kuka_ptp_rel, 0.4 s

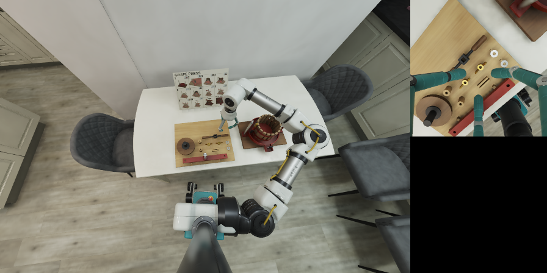R joints 113 39 -94 96 -77 95 34, 527 -110 996, 1 0 -100, -92 -39 -1, 44, tips 0 -29 199, 25 14 199, -25 14 199. Torso joints 272. Base. Camera 127 -5 1773, 39 2 -92, 4 -100 0

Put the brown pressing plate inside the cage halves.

PTP_REL {A1 -0.77, A2 -11.12, A3 -1.89, A4 -0.62, A5 0.02, A6 -4.41, A7 14.78}
SET_torso({t1 -2.6})
